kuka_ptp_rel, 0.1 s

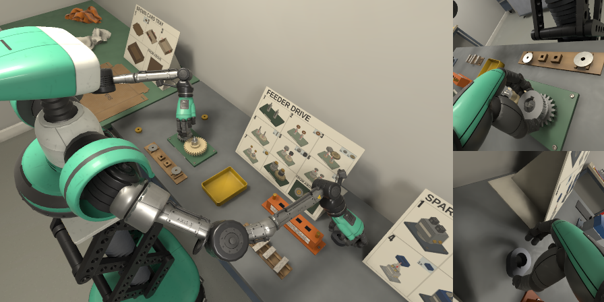R joints 45 51 -32 60 22 -76 73, 539 -597 38, 0 -1 -100, 27 -96 0, 66, tips 15 6 124, 23 87 125, 6 87 125, -10 41 66, -21 39 60. L joints 57 38 -59 89 100 -93 -86, 413 113 71, -1 -1 -100, 65 76 -2, 42, tips 15 -18 124, 24 -75 125, 5 -74 125, -10 -42 56, -22 -42 51. Torso joints 320. Base. Camera -30 -687 938, 43 51 -75, 76 -65 0

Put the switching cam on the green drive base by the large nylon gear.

R: PTP_REL {A1 -0.16, A2 -0.54, A3 -0.14, A4 -0.97, A5 -0.36, A6 0.89, A7 0.18}
R: GRIP(65.8)
L: PTP_REL {A1 -0.19, A2 -0.08, A3 -0.08, A4 -0.25, A5 -0.17, A6 0.16, A7 -0.29}
L: GRIP(27.1)
